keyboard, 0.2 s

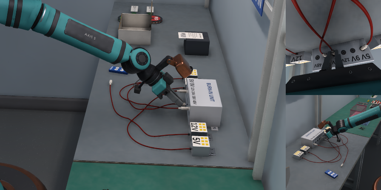R 160 834 1504, 72 69 -1, 2 0 100, 11. Camera 1684, 2 48 88, 100 -3 0

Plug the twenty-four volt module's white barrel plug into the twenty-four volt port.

> d8 r1 x11
